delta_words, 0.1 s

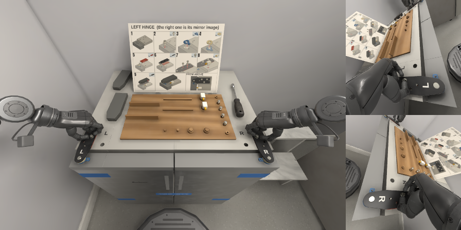R 319 459 284, -3 100 0, -89 -3 46, 7, tips 17 31 106, 18 63 108, 6 43 74, -10 40 64, -22 39 59. L -309 458 287, 3 100 2, -89 4 -46, 7, tips 18 -31 107, 18 -62 108, 7 -44 74, -10 -41 65, -21 -39 59. Base. Head 0 43. Camera 465, 0 76 65, 100 0 0

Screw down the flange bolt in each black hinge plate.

R left 2 up 1 ccw 20 open 1t500500500i500500500m500500501r500501502l501500501 L left 1 near 1 ccw 20 close 1t500501500i500500500m500500500r500500500l500500500 B500500500
